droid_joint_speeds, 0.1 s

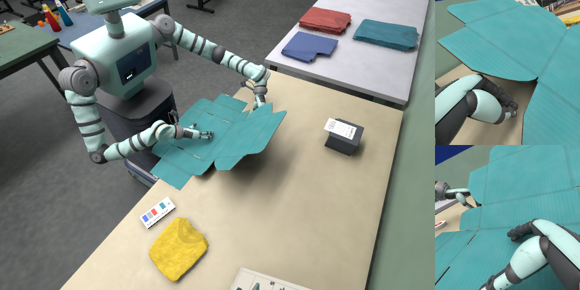R joints 25 28 -31 117 46 -53 88, 473 -2 802, -1 87 -50, 100 -3 -8, 81, tips 13 -11 103, 18 88 105, 5 88 105. L joints 57 40 -26 67 104 -70 7, 647 171 813, -14 -41 -90, -84 53 -11, 0, tips 11 -38 104, 18 -44 105, 3 -46 105. Torso joints 172. Base. Camera 936 -530 1579, -36 49 -79, 84 55 -4

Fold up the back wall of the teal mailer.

[0.00, 0.02, 0.01, 0.01, 0.02, 0.00, 0.00, 0.00, 0.000, 0.000, 0.000, 0.000, 0.000, 0.000, -0.011, 0.002, -0.001, -0.52, 0.38, 0.04, 1.11, -0.14, 0.13, 0.47, 1.00, 0.000, 0.000, 0.000, 0.000, 0.000, 0.000, 0.000, 0.000, 0.000, 0.000, 0.000, 0.000, 0.00]
